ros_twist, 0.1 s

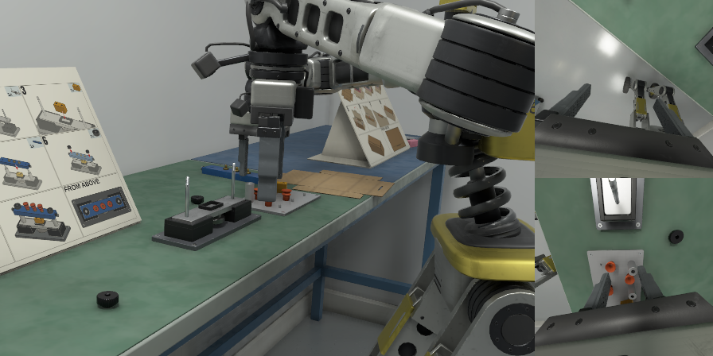R 359 -180 74, 1 1 -100, 98 -18 1, 48. L 301 292 166, 0 0 -100, 0 -100 0, 110. Base. Camera 255 1020 331, 7 -97 -22, -100 -8 5

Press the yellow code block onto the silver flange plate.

right_twist: {linear: {x: -0.077, y: -0.213, z: 0.002}, angular: {x: -0.02, y: -0.02, z: 0.32}}
right_gripper: {position: 0.048}
left_twist: {linear: {x: 0.000, y: 0.000, z: 0.000}, angular: {x: 0.00, y: 0.00, z: 0.00}}
left_gripper: {position: 0.110}
cmd_vel: {linear: {x: 0.000, y: 0.000}, angular: {z: 0.00}}
